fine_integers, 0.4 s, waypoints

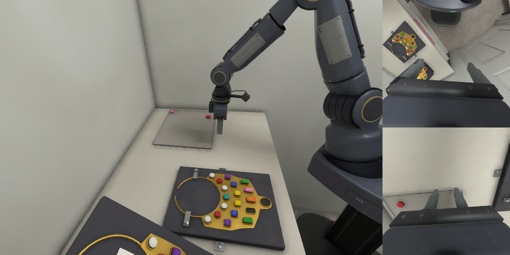R 242 -544 73, 0 1 -100, 77 64 0, 38. L 376 30 466, 0 0 -100, 0 100 0, 110. Base. Camera 722 -117 518, -50 -65 -57, -77 64 -5
24216,-54403,7338,-13306,-28402,-52,3792,37606,3028,46633,-1,-31398,-10,11000,0,0,0

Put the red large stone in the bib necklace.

16723,-67426,5965,-13414,-28330,-67,3792,37606,3027,46632,0,-31407,-7,11000,-3,0,2
